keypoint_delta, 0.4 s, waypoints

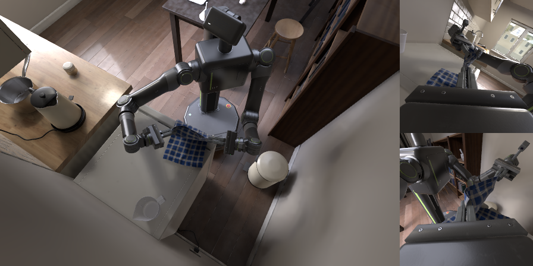R -116 936 420, 87 25 43, 45 -2 -89, 2. L 63 928 372, -98 5 19, 16 -35 92, 3. Camera 1103, 1 92 40, 100 -1 0

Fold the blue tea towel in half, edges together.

R481534490522484463511490469 L491522477495512480500513489
